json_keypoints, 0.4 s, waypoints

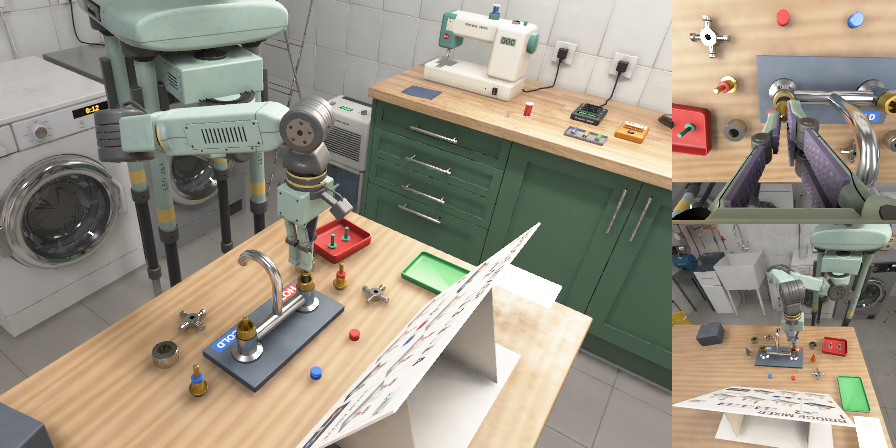R 703 -96 125, 1 -1 -100, 31 -95 1, 7. Base. Camera 1291 -498 681, -65 52 -56, 59 80 6
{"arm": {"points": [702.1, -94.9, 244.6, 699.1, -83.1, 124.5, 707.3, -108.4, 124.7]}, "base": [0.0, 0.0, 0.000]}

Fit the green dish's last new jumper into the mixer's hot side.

{"arm": {"points": [702.1, -95.1, 234.8, 700.1, -86.5, 114.7, 706.2, -105.5, 114.9]}, "base": [-0.1, -0.1, 0.000]}
